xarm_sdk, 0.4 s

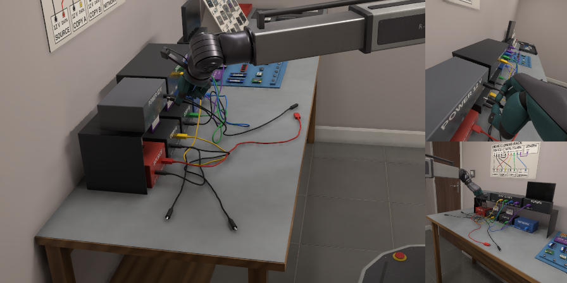R 749 370 198, 44 13 -89, 23 -97 -3, 0, tips 17 37 105, 20 56 103, 7 32 70, -8 29 64, -17 31 56. Base. Camera 94 1558 777, 38 -80 -46, -91 -41 -4
arm.set_servo_cartesian([748.6, 370.4, 198.1, -178.0, -27.4, 12.4])
arm.set_gripper_position(0)
arm.move_thumb(16.9, 37.3, 104.9)
arm.move_index(19.5, 56.2, 103.1)
arm.move_middle(6.7, 32.5, 69.6)
arm.move_ring(-7.6, 28.7, 63.6)
arm.move_little(-17.0, 31.0, 55.9)
base.move(0.0, 0.0, 0.0)

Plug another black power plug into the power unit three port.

arm.set_servo_cartesian([761.4, 371.3, 182.7, -178.2, -27.4, 10.2])
arm.move_thumb(17.1, 47.4, 98.8)
arm.move_index(21.5, 47.1, 97.1)
arm.move_middle(6.7, 32.6, 68.8)
arm.move_ring(-8.6, 28.7, 61.7)
arm.move_little(-16.5, 30.9, 56.8)
base.move(0.2, -0.1, 0.0)
